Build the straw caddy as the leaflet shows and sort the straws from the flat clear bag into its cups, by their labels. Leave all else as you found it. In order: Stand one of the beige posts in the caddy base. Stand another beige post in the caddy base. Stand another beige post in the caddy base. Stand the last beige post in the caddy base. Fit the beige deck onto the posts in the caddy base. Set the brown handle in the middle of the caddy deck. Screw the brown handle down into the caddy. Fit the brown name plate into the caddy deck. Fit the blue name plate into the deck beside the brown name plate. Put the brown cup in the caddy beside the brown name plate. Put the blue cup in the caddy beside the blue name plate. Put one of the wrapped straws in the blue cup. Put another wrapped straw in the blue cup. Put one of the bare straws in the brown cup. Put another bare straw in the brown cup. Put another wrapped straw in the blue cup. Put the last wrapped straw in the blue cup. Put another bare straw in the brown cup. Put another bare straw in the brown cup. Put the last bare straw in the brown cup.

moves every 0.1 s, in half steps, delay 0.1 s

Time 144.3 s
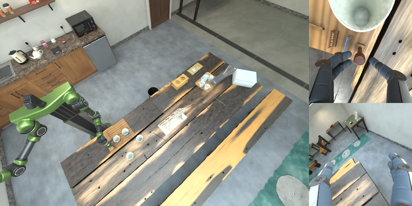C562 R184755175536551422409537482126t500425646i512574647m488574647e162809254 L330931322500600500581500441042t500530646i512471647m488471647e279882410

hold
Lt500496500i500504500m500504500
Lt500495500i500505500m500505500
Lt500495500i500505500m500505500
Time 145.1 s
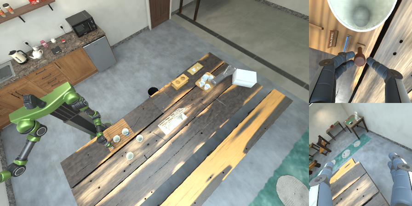C562 R184755175536551422409537482126t500425646i512574647m488574647e162809254 L330931322500600500581500441026t500522645i512479647m488479647e279882411

Lt500495500i500505500m500505500
Lt500500499i500501500m500502500
Lt500491496i500507497m500507497
Lt500482492i500514494m500513494
Lt500476488i500519492m500518492
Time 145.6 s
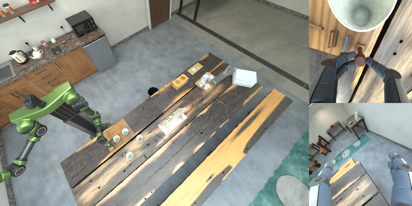C562 R184755175536551422409537482126t500425646i512574647m488574647e162809254 L330931322500600500581500441020t500519645i512482647m488482647e279882411

Lt500477489i500517493
Lt500478490
Li500518493
Lm500518493
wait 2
L501482502
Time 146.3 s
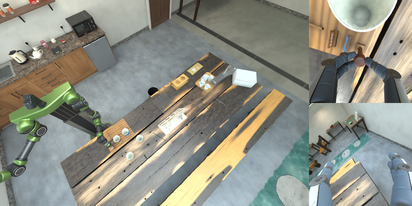C562 R184755175536551422409537482126t500425646i512574647m488574647e162809254 L330931322500600500581500441017t500517644i512483646m488483646e279882411

L504462502497498500500
L524430502496488501500
L551408505494474502500
L593404512494458505500
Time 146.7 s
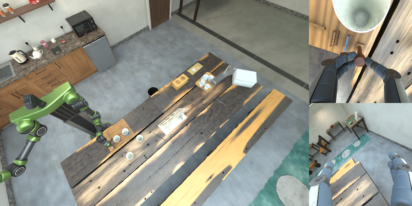C562 R184755175536551422409537482126t500425646i512574647m488574647e162809254 L331925322499600499583500444017t500517644i512483646m488483646e280882410

L625416522496444505500
L648446540503436508500
L657472556508434507500
L658498573512436506500
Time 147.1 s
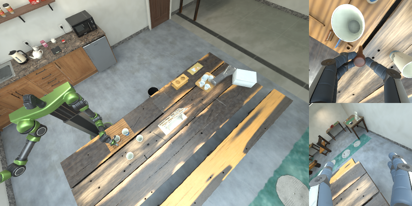C562 R184755175536551422409537482126t500425646i512574647m488574647e162809254 L351913325497600497595502470017t500517644i512483646m488483646e286882401

L652512589514438505500
L643520604514440505500
L634522615511440505500
L625520627508438504500
